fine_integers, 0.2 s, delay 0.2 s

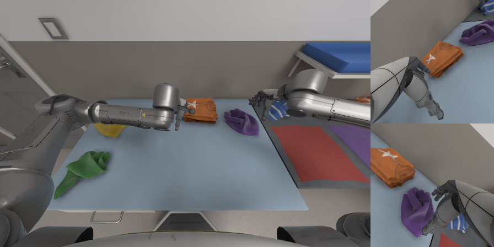R 592 -365 922, 0 0 -100, 100 9 0, 88, tips 10 2 136, 25 113 134, 8 100 136, -14 92 133. L 557 15 898, 0 0 -100, -97 26 0, 73, tips 9 10 133, 16 -112 134, 7 -47 80, -11 -44 71. Base. Head 0 48. Camera 134 -2 1339, 67 0 -75, 0 -100 0
59161,-36458,92243,21143,23234,-93,8764,1049,239,13608,2531,11250,13443,785,9996,13552,-1351,9214,13316,55696,1507,89784,-19146,24889,-18,7327,878,989,13301,1619,-11199,13432,655,-4717,8016,-1070,-4365,7136,0,0,0,-12,8371

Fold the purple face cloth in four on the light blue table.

59156,-36451,92258,21142,23232,-92,10370,858,-997,13356,2549,11337,13442,685,11296,13552,-1151,11314,13116,55702,1507,89780,-19145,24889,-19,7325,852,1007,13339,1681,-11224,13453,656,-4718,8027,-1069,-4345,7098,21,-10,-1,-5,8368
